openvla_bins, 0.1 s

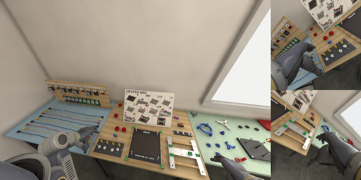R 397 398 426, 0 82 57, 22 -56 80, 96, tips 15 -12 123, 21 106 124, 4 106 125, -13 107 122, -28 104 102. L -267 311 551, 0 81 58, -23 56 -79, 96, tips 15 12 123, 21 -106 124, 4 -106 125, -13 -107 122, -28 -104 102. Base. Head 13 35. Camera 722, 0 -82 -58

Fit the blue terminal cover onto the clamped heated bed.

128 128 128 128 128 128 255 128 128 128 128 128 128 128 128 128 128 128 128 128 128 128 128 128 128 128 128 128 255 128 128 128 128 128 128 128 128 128 128 128 128 128 128 128 138 128 132 128 128
